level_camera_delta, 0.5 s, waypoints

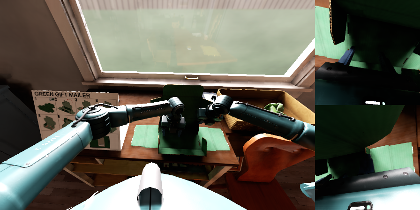R 239 488 398, -8 93 35, 99 11 -5, 0. L 76 529 346, 0 100 1, 99 0 -10, 70. Base. Camera 572, 0 67 74, 100 0 0

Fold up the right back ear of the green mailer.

R500508500499500500501 L475424471500574500500 B500500500
